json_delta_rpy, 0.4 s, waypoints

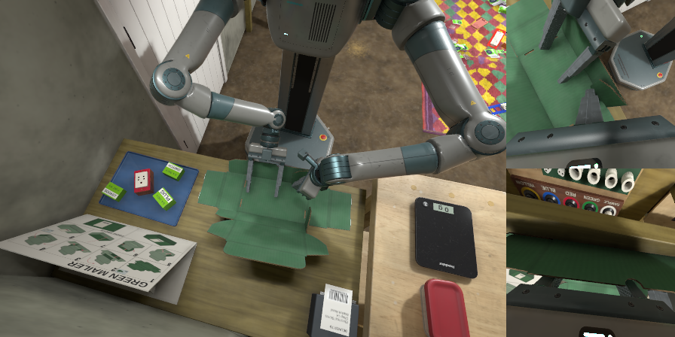R 594 2 19, 78 11 -62, -14 99 0, 91. L 539 114 28, -9 -32 -94, -97 24 1, 0. Base. Camera 897 99 896, -39 -16 -91, -32 95 -3

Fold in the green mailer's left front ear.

{"right": {"position": {"x": -0.8, "y": -2.1, "z": -12.6}, "rotation": {"roll": -0.1, "pitch": 1.8, "yaw": -0.1}}, "left": {"position": {"x": -0.9, "y": -1.2, "z": -1.2}, "rotation": {"roll": -0.1, "pitch": 0.1, "yaw": 0.0}}, "base": {"forward": 0.1, "left": 0.0, "turn_left": 0.0}}
